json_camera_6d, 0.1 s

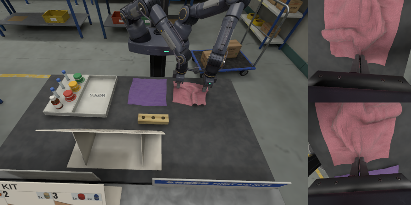R 158 -108 984, -1 63 77, -19 76 -62, 2. L 322 -84 965, -1 63 77, 19 -76 62, 2. Base. Camera 747, 1 -63 -77
{"right": {"position": [0.158, -0.108, 0.984], "rotation": [0.982, 0.150, -0.111, -0.186, 0.759, -0.624], "gripper": 0.002}, "left": {"position": [0.322, -0.084, 0.965], "rotation": [-0.982, -0.152, 0.108, 0.186, -0.759, 0.625], "gripper": 0.002}, "base": [0.000, 0.000, 0.000]}

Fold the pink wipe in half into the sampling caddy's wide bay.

{"right": {"position": [0.154, -0.127, 0.962], "rotation": [0.982, 0.149, -0.112, -0.186, 0.759, -0.624], "gripper": 0.006}, "left": {"position": [0.327, -0.102, 0.942], "rotation": [-0.982, -0.152, 0.108, 0.186, -0.759, 0.623], "gripper": 0.006}, "base": [0.000, 0.000, 0.000]}
